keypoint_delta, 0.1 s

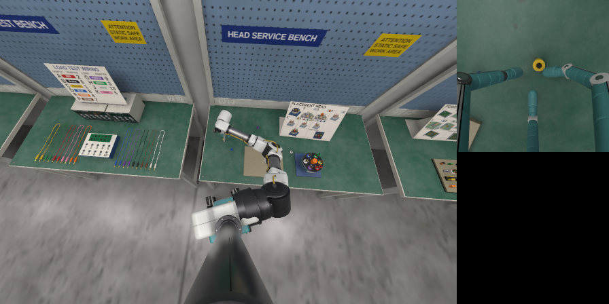R -25 1128 558, 1 100 0, 12 0 99, 34, tips 0 -23 199, 21 11 199, -20 11 199. Base. Camera 1179, 0 93 36, 100 0 0

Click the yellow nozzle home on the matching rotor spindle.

R484530503498501503498500503t500500499i500500500m500500500 B500500500
